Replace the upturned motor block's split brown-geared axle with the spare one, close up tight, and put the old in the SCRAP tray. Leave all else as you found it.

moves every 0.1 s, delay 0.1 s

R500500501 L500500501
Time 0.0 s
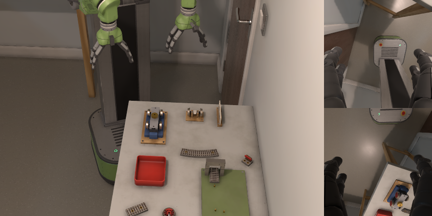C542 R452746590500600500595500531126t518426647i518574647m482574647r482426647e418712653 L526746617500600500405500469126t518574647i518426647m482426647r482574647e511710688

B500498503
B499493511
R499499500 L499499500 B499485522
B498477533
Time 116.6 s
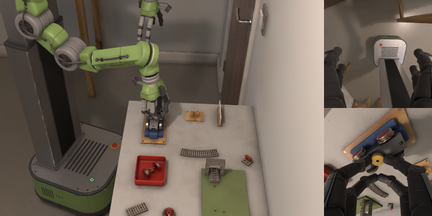C542 R497767536515598486569500573018t518483646i518517646m482506642r482494642e419726573 L489746643500600500462500407126t518574647i518426647m482426647r482574647e425710677

R493499499499556500500
R493499500500556500500
R493499500500556500500
R493499501500556500500t501511496i500483494m500495498r500505498
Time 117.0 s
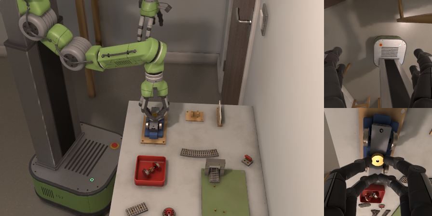C542 R494767535500598479600500499018t518483646i518517646m482506642r482494642e424726572 L489746643500600500462500407126t518574647i518426647m482426647r482574647e425710677

R493499503500552500500t501509497i500486496m500498499r500503499
R494499504500547500500m500497499
R496499504500538500500t500510496i500486495
R497499503500527500500t500511496i500484494m500495498r500505498
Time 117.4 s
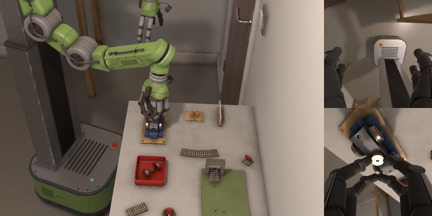C542 R492767536485598485572500430019t518482646i518517646m482506643r482493643e430724570 L489746643500600500462500407126t518574647i518426647m482426647r482574647e425710677

R496499501500516500500t500512495i500482492m500493496r500507496
Rt501513495i500481492m500492496r500508496
hold
Rr500507497
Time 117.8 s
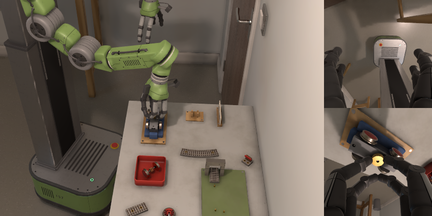C542 R491767537482598490550500413018t518483646i518517646m482506642r482494642e431723569 L489747643500600500462500407126t518574647i518426647m482426647r482574647e425710678

hold
R499499500500500500500
hold
hold
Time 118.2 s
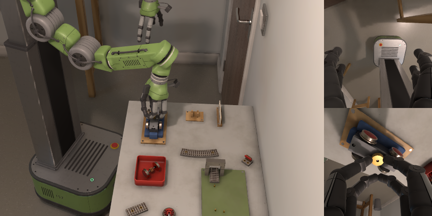C542 R491767537482598490550500413018t519483646i518517646m482506642r482494642e432723569 L489746643500600500462500407126t518574647i518426647m482426647r482574647e425710678

hold
R499499500500500500500
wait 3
R498500500t500509497i500487495m500496498r500504498
R497500500500499500500t500503499i500496499m500499499r500501499
Rt500499500i500501500m500502500r500498500
Rt500499500i500501500m500502500r500498500
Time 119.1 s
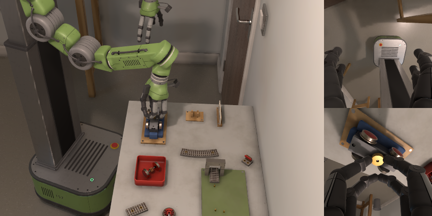C542 R491767537482598490551500414019t518483646i518517646m482506642r482493642e432723569 L489747643500600500462500407126t518574647i518426647m482426647r482574647e425710678

Rt500498500i500501500m500503500r500497500
Rt500497500i500501500m500503500r500497500
R500496501t500494500i500506500m500510502r500490502
R501492502t500489500i500512500m500517503r500483503
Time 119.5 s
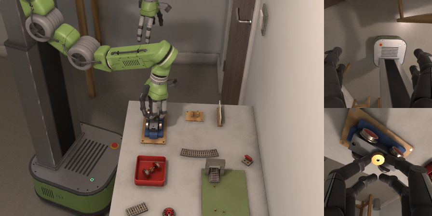C542 R491767536482598490551500414024t519480646i518520647m482509642r482490642e431723569 L489746643500600500462500407126t518574647i518426647m482426647r482574647e425710678

R501484501t500485500i500516500m500522503r500478503
R500477500t500483500i500518500m500523502r500477502
R499468500t500488500m500518501r500482501
R498463501
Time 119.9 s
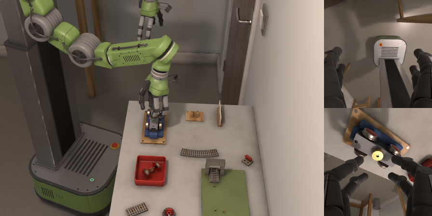C542 R491761537482598490551500414056t518464647i518535647m482531646r482468646e432718569 L489746643500600500462500407126t518574647i518426647m482426647r482574647e425710677

R498463501m500506500
R499467500t500499500
R500475500r500499500
R500483500
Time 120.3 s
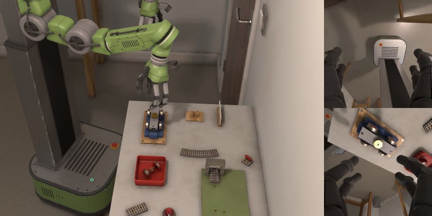C542 R491746537482598490551500414069t519458647i518542647m482542646r482458646e432704569 L489746643500600500462500407126t518574647i518426647m482426647r482574647e425710677

hold
R499497500
hold
hold
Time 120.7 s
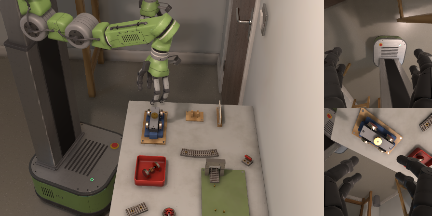C542 R491742537482598490551500414069t519457647i518542647m482543646r482458646e432700569 L489747643500600500462500407126t518574647i518426647m482426647r482574647e425710677

hold
hold
hold
hold
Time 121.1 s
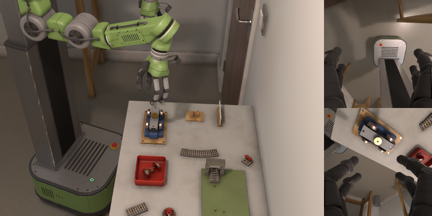C542 R491742537482598490551500414069t519457647i518542647m482543646r482458646e432700569 L489746643500600500462500407126t518574647i518426647m482426647r482574647e425710677

hold
hold
